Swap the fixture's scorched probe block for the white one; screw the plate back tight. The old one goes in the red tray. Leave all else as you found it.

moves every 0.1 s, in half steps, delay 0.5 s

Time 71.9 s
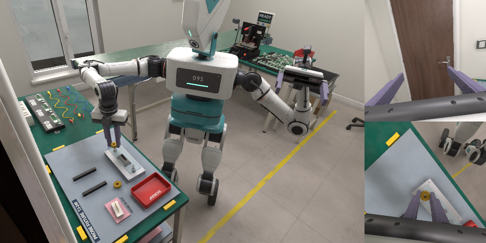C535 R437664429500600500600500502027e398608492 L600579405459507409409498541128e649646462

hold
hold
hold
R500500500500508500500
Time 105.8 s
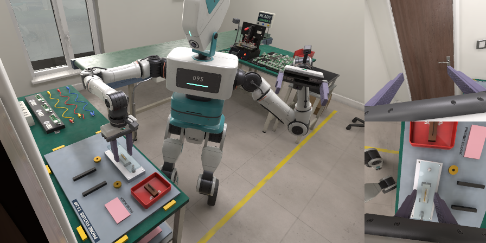C535 R450666415500600500427500432049e407610476 L600579405459507409409498541128e649646462

hold
R500500503
R500506500
R499510498
R499510498
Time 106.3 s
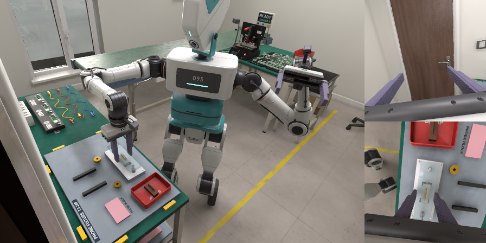C535 R450667415500600500427500432049e407610476 L600579405459507409409498541128e649646462

R500506500
hold
hold
R500502500500500500513
hold
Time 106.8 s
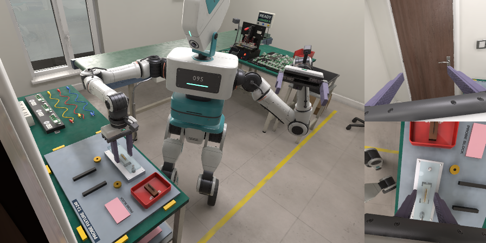C535 R450668415500600500427500432049e407610476 L600579405459507409409498541128e649646462

hold
hold
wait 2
R500490500
R500478500
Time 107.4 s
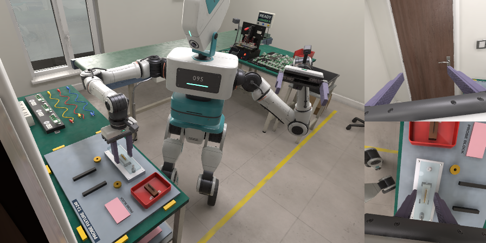C535 R450669415500600500427500432049e407611476 L600579405459507409409498541128e649646462

R502466489500484500500
R501458472500458500500
R500468457500434500500
R500488447500418500500e527484467
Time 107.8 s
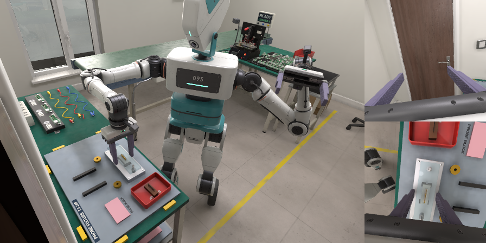C535 R450669415500600500427500432062e407611476 L600579405459507409409498541128e649646462

R499502443500410500500
R500506440498408501500
R500510440498408501500
R500510440498406501500
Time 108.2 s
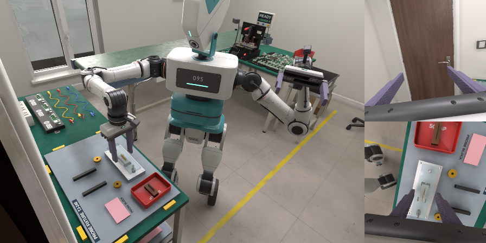C535 R450662412500600500438500422062e409608474 L600579405459507409409498541128e649646462

R500508447498412501500
R501506454498426501500
R500504467498448501500
R499502486498476501500
